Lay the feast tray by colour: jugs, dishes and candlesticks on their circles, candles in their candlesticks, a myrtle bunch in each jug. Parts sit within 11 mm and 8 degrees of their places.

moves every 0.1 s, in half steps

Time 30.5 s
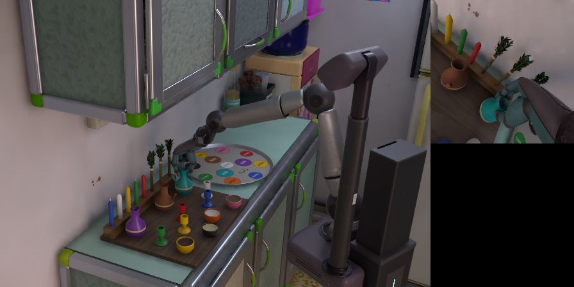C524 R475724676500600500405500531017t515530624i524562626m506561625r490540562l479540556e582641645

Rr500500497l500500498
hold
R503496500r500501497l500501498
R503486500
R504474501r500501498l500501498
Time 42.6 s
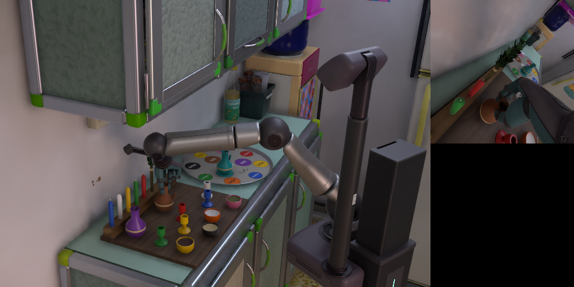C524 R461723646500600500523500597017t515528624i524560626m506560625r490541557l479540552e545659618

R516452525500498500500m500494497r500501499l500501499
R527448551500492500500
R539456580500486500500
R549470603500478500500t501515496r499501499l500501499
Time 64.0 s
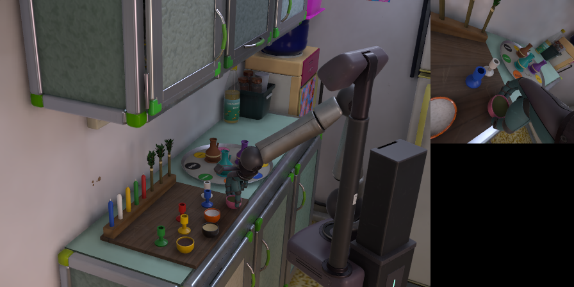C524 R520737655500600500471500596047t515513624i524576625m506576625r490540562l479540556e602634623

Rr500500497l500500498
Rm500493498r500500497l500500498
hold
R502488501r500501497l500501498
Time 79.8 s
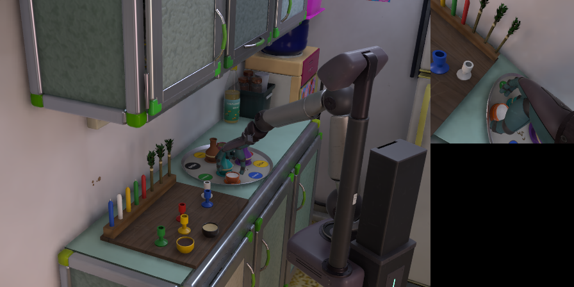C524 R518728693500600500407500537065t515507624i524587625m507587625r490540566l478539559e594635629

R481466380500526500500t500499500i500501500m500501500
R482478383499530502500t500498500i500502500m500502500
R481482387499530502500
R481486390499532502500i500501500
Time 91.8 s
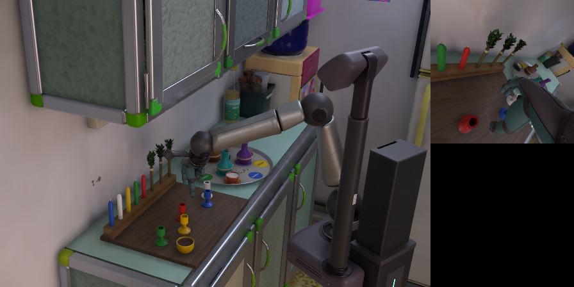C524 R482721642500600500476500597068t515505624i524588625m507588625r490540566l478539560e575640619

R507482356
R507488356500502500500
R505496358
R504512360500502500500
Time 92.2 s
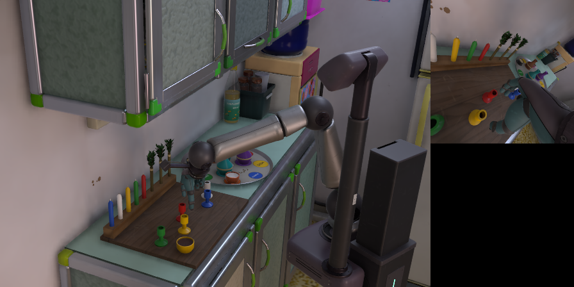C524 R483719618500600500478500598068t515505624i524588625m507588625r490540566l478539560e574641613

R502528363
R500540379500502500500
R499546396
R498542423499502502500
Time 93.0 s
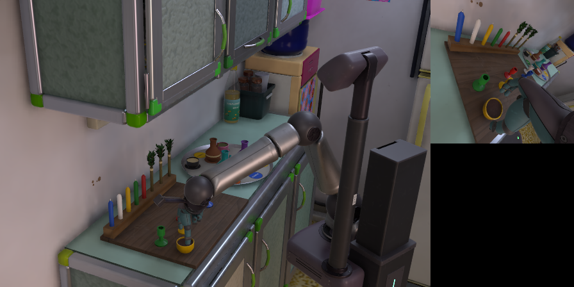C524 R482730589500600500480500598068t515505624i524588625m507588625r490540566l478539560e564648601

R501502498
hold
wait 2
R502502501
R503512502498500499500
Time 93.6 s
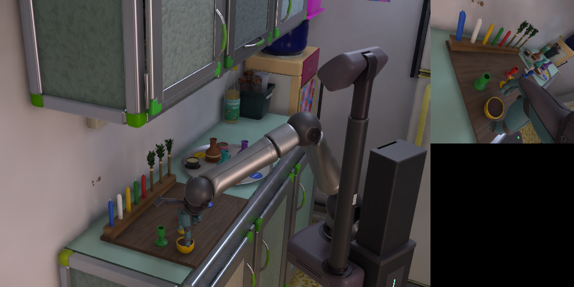C524 R482730589499600500479500598068t515505624i524588625m507588625r490540566l478539560e564648601

R502524504
R503534502
R502536501t500509500i500490500m500490500
R502528501t500512500i500487500m500488500
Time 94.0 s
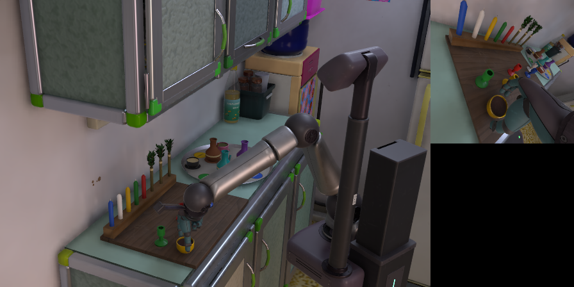C524 R482736589500600499479501598060t515509625i524584625m507584626r490540566l478539560e563649601

R502518501t500505500i500495500m500495500
Rt500503500i500495500m500495500
Rt500498500i499500500m500495500
hold
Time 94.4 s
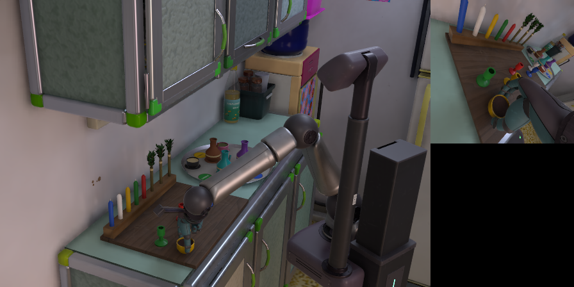C524 R482737589500600499479501598051t515512625i524578625m507577626r490540566l478539560e562649601

Rt500501500i500499500m500499500
Rt500508500i500497500m500498499r500500499l501500499
Rt501513498i500494499m500496498r500500497l501500497
Rt501514498i500494499m500495498
Rt501514498i500493499m499493498r500500497
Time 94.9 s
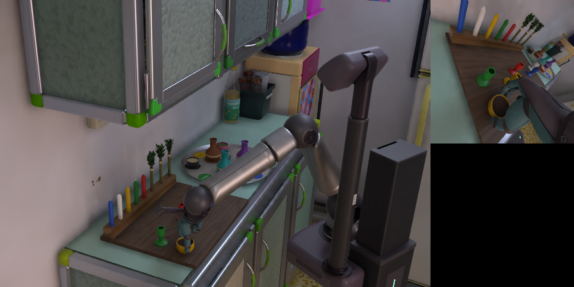C524 R482738589500600499479501598048t515514624i524577625m507577625r490540563l479539557e562649601

Rr500500497l501500498
Rl501501498
Rm500493499r500500497l500500498
Rr500500497l500500498
hold
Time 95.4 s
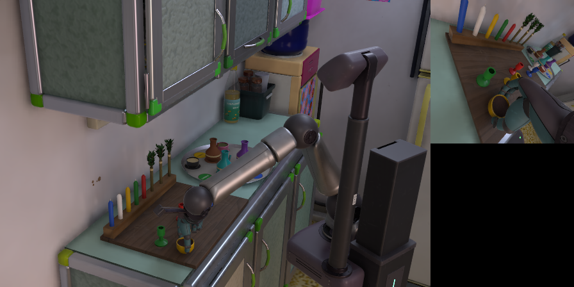C524 R482738589500600499479501598048t515514624i524577625m506576625r490540559l479540554e562649601

Rr500501497l500501498
R503488500
R503476502
R512458514r500501499l500501499
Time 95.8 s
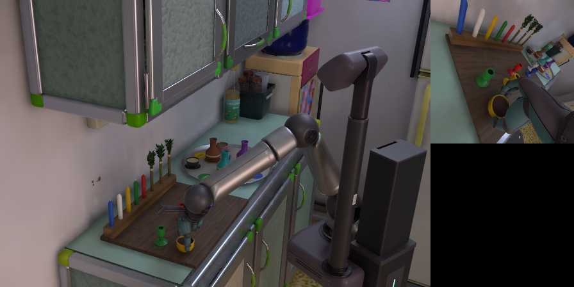C524 R482735589500600499479501598048t515514624i524577625m506576625r490541557l478541552e562649601

R526444532
R543444558500502500500
R558450582r499501499l500501499
R566468601501504498500
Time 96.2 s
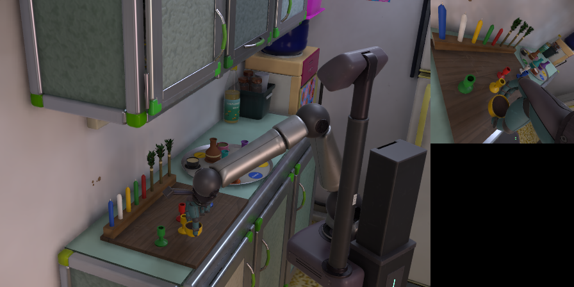C524 R489727599500600499480501598048t515514624i524577625m506576625r490542556l478542551e571643606

R571482615501506498500
R572494620
R570502622500506500500
R568506625500506500500
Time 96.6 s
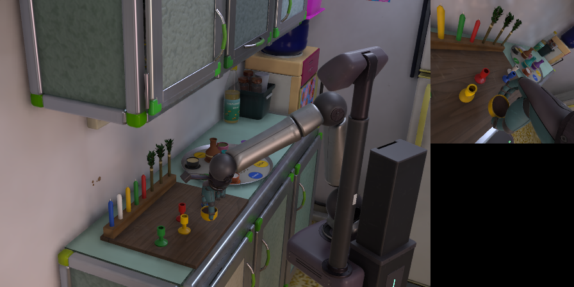C524 R500726619500600499483501599048t515514624i524577625m506576625r490542556l478542551e584637614

R566508624500508500500
R564508627500508500500
R561508627500508500500
R560508629501508498500
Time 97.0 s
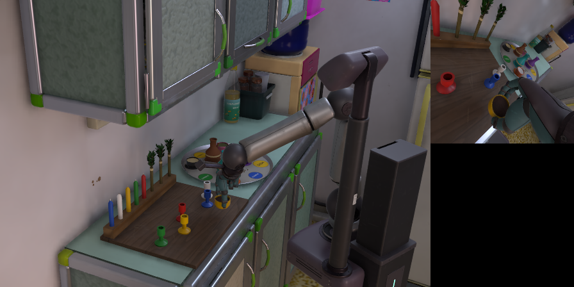C524 R511728640500600499487501599048t515514624i524577625m506576625r490542556l478542551e594635620

R558508628503508500500
R558508628502508501500
R560508629502508501500
R564508627500508500500
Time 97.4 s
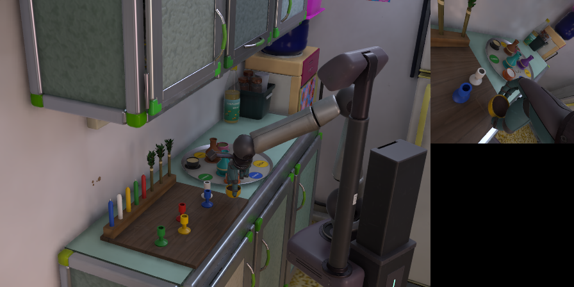C524 R520729662500600499492501600048t515514624i524577625m506576625r490542556l478542551e601634622

R566508624500508500500
R566508624500508500500
R564508624
R561508627502508501500
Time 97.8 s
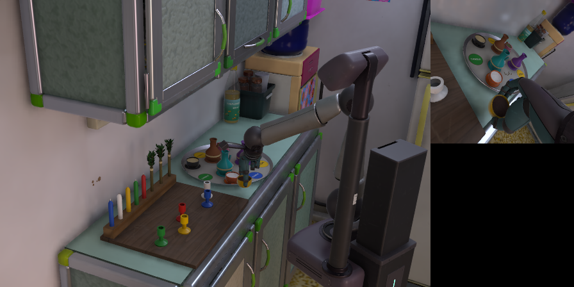C524 R531731683500600499496501600048t515514624i524577625m506576625r490542556l478542551e604634623

R556508628503508500500
R550508632503508500500
R545508632501506498500
R542508636502506501500
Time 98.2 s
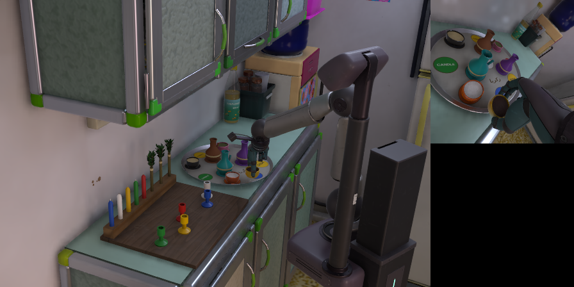C524 R539732705501600499500501600047t515514624i524577625m506576625r489542556l478542551e598634625

R541508634502506501500
R541510634502506501500
R538510632502506501500
R532510623
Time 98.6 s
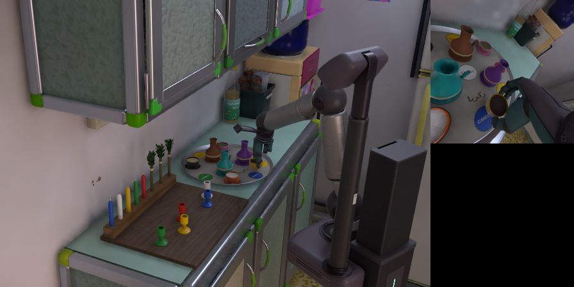C524 R546734727500600499504501600046t515514624i524577625m506574625r489542556l478542551e587637633

R527508609502504501500
R523506585
R519506565
R512504540
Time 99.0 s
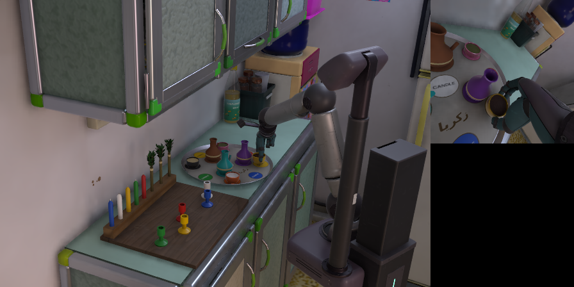C524 R549736742500600499505501600046t515514624i524577625m506574625r489542556l478542551e581640642

R509504522
hold
R503500502
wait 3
R504502501
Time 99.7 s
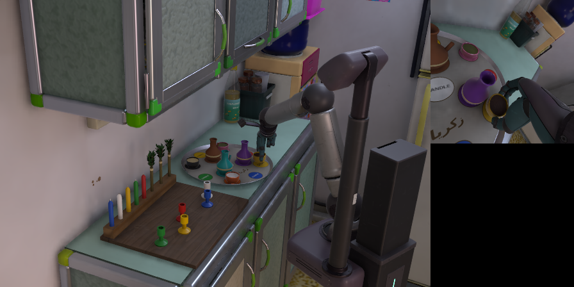C524 R550736744500600500505500600046t515514624i524577625m506574625r489542556l478542551e581641645

R510510500498500503500
R514516501
R513520500498502503500
R507518500t500508499i499496499m500498499r500501500
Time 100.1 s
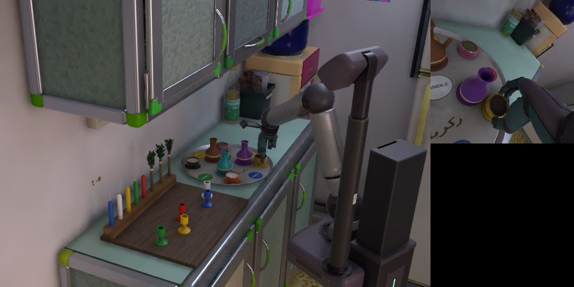C524 R551739744499600499505501600046t515514624i524577625m506574625r490542556l478542551e581641646

R503512500499500502500t500501500i500499500m500499500r500501500
Rt500498500i500502500m500502500r500499500
Rt500496500i500504500m500504500r500499500
Rt500493500i500508500m500511500r500499501l500499501
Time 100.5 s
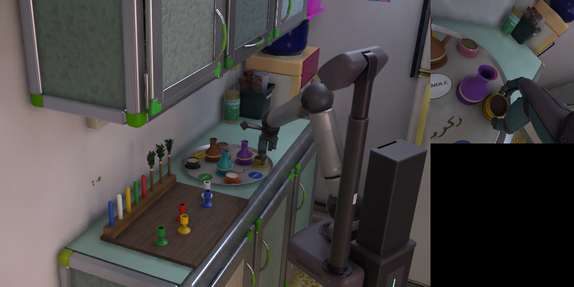C524 R551740744498600498505502600050t515512624i525579625m506576625r490542556l478542551e581641647

Rt500492500i500508500m500512500r500498503l501498505
Rt500496500i499505500m500508500r500499506l500499503
Rr500499504l501498505
Rt500501500r500500503l500500503
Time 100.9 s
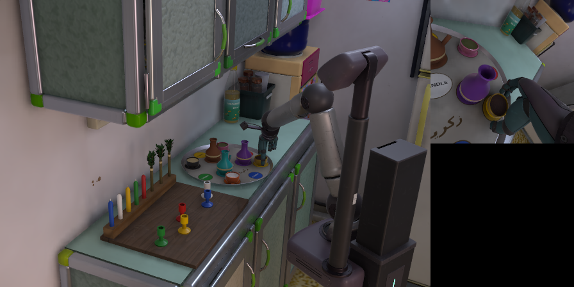C524 R551740744498600498505502600065t515506624i524586625m506586625r490540561l478540555e581641647

R503490500r500501504l500500502
R501478498r500500504l500500502
R496458489r500501503
R488442476500502500500r500500502
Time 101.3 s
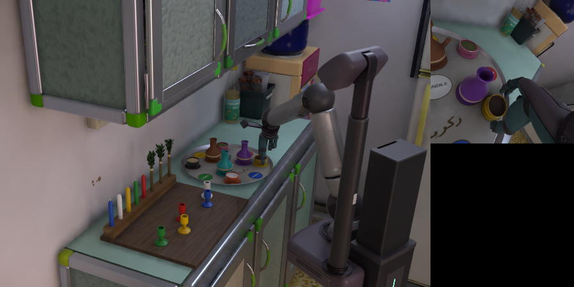C524 R551737744498600498505502600065t515507624i524586625m506586625r490540565l478540558e582641645

R472438451500504500500l501500501
R458440427500508500500
R443452403501512498500
R436464393501516498500t500504500i500496500m500497500l500499501
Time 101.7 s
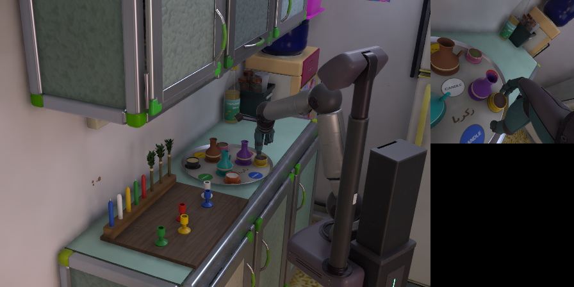C524 R545728733498600498509502600065t515507624i523586625m506586625r490541566l479540559e585638636

R429476388501520498500t500513500i500488500m500488500
R427482388500522500500i500488500
R421488389500522500500t500504500i500499500m500499500
R418490390498524499500t501500500i500498500m500498500
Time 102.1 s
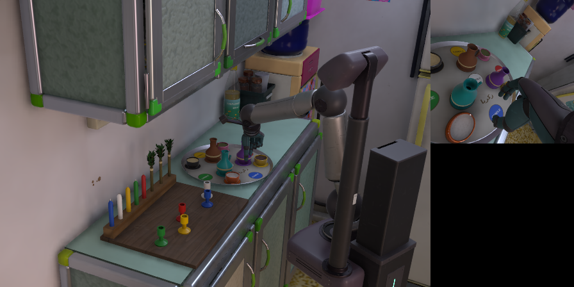C524 R532724715498600499521501598043t515518624i524576625m506576625r490540566l478539560e587636629

R417494391500524497500t501500500
R416494393500524497500t501506499i500494499m500494499r500500499l501500499
R415494394501522498500t500501500i500499500m501500500r500499500l501500500
R415494394500522500500t500505500i500498500m500498500r500500499l501500499
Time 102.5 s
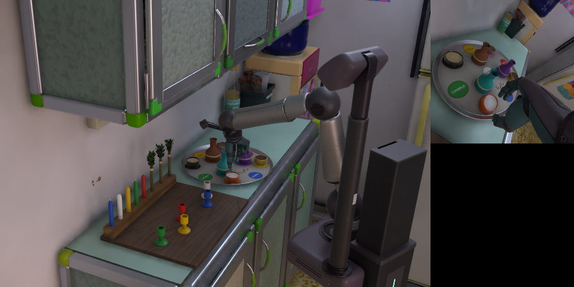C524 R517723697500600500534500594039t516520624i524573625m506574625r490540566l479539559e580638626

R419496395500520500500t499500500i500501500m500500501r500500501l500500501
R421498399498518499500t500505500i500497500m500497500r500500499l500500499
R431498409498514499500t500499500i500500501m500499500r500500501l500500501
R438500423500512500500
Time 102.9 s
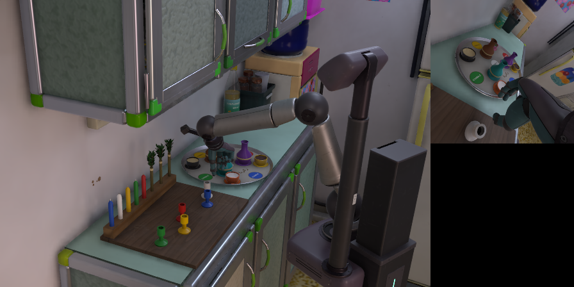C524 R503723680500600500544500590036t515522624i524573625m506573625r490540566l479539559e571641623

R455500440500508500500i500501500m500501500
R467502457
R482502474
R491500486
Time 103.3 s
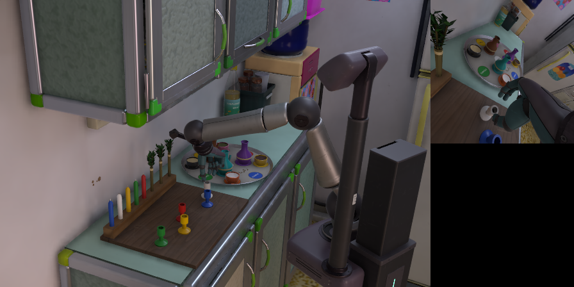C524 R497723672501600500548500588039t515520624i524573625m506574625r490540567l479539560e566644621

R498500493
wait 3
R503498500
hold
hold
R503502500
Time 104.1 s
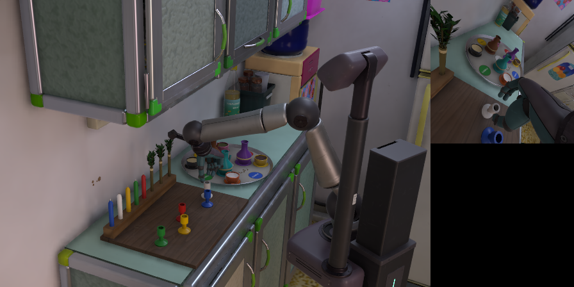C524 R496723671500600500547500588039t515520624i524574625m506574625r490540567l479539560e566644620

R506512499
R507526498
R507538498
R504540498t500509500i500491500m500491500
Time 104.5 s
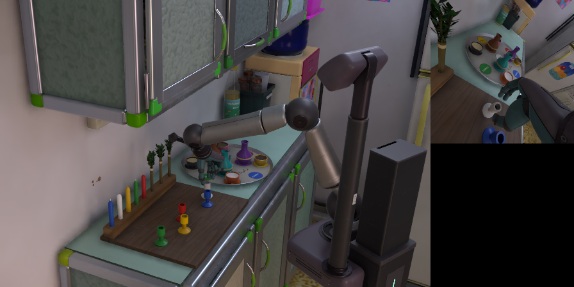C524 R496727670500600500547500588039t515520624i524574625m506574625r490540567l479539560e565644620

R504532498t500512500i500488500m500488500
R503520500t500504500i500495500m500495500
Rt500503500i500494500m500495500
Rt500503500i500495500m500495500
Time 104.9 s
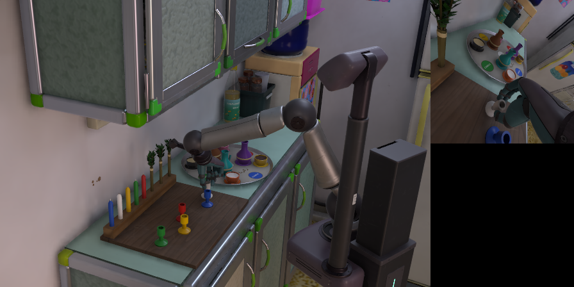C524 R496732670501600500547500588023t515527624i524565626m506565625r490540567l479539560e564645620

Rt500503500m500495500
Rt500501500i500499500m500494500
Rt500504499i499497499m500498499r500500499l500500499
Rt500509498i499495498m500496498r500500497l500500498
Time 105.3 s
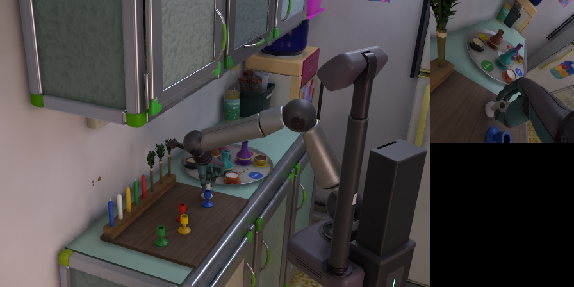C524 R496732670501600500547500588018t515528625i524561626m507561626r490540567l479539560e564645620

Rt501514496i499493497m499495496l501500497
Ri499494498m499495497r500500497
Rt501514496i499493498m499494497r500500497l501501497
Rr500500497
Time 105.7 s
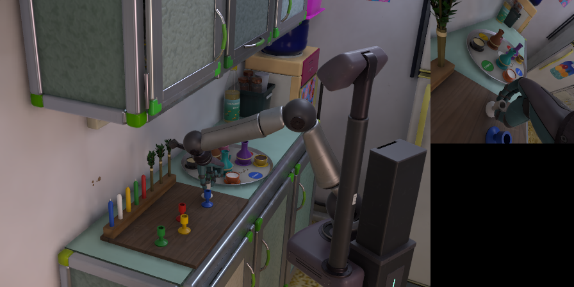C524 R496732670501600500547500588016t515530624i524560625m506561625r490540563l479539557e564645620

Rr500500497l501501498
Rr500500497l500500498
hold
Rr500501497l500500498
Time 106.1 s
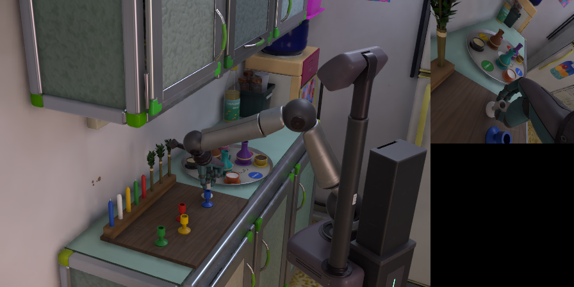C524 R496732670500600500547500588016t515530624i524560625m506561625r490540559l479540554e564645620

R503488500
R502476501
R503458515r500501498l500501499
R504446534
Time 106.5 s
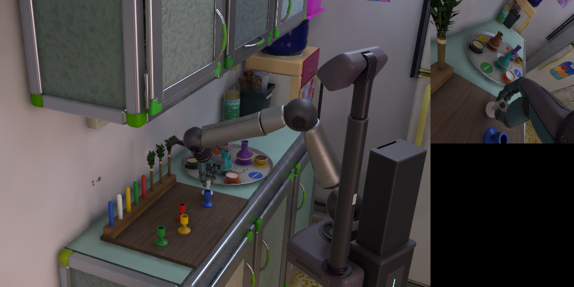C524 R496728672501600500547500588016t515530624i524560625m506561625r490541557l479540552e564645620

R506444565
R505450592499502502500r499501499l500501499
R507464616499504502500
R507474629
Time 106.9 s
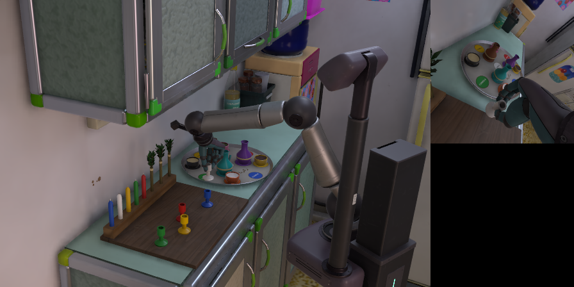C524 R497720687500600499548501587016t515530624i524560625m506561625r490542556l478542551e564645625

R511482634502506501500
R511486637
R512488635502506501500
R515490635502506501500
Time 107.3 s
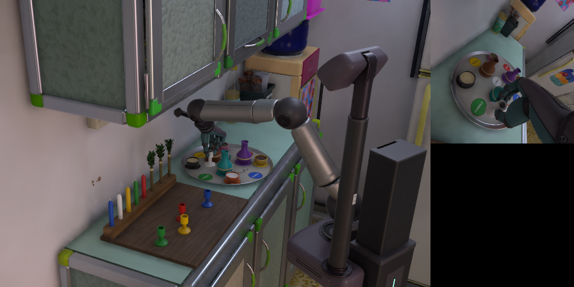C524 R498718710500600500551500586016t515530624i524560625m506561625r490542556l478542551e559649633

R525496632
R537502626502504501500
R551512612500504500500
R564522591500504500500
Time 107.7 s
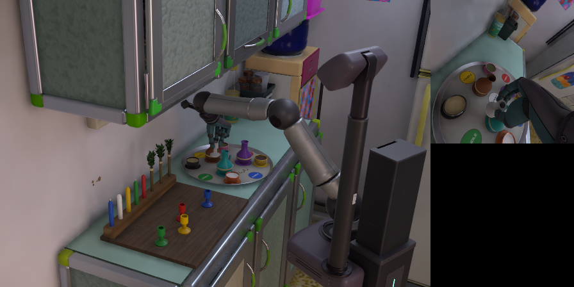C524 R504719730500600499553501585016t515530624i524560625m506561625r490542556l478542551e556654644

R569536568
R565546547502502501500
R549546528
R532542514
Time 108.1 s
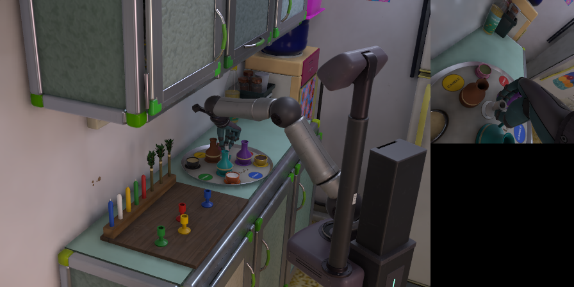C524 R514727738500600500554501584016t515530624i524560625m506561625r490542556l478542551e557654648

R518530506
R509518502
R506508499
hold
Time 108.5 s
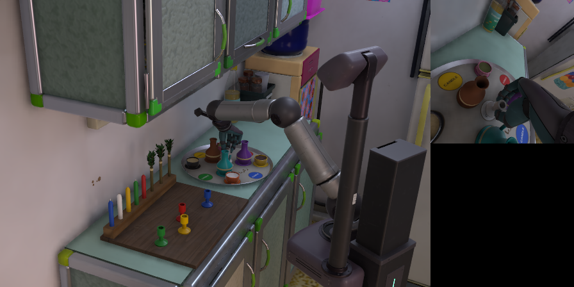C524 R515730739500600500554500584016t515530624i524560625m506561625r490542556l478542551e557654648

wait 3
R503500500
R504508501503500502500
R504516501
R506520499503500502500
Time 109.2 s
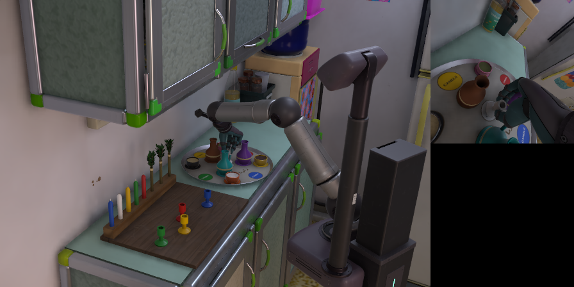C524 R515732739499600501554500584016t515530624i524560625m506561625r490542556l478542551e557654648

R503518500t501508498i499496499m500496499
R503512500t500501500i500499500m500499500
R503506500t500498500i500502500m500502500
Rt500496500i500504500m500504500
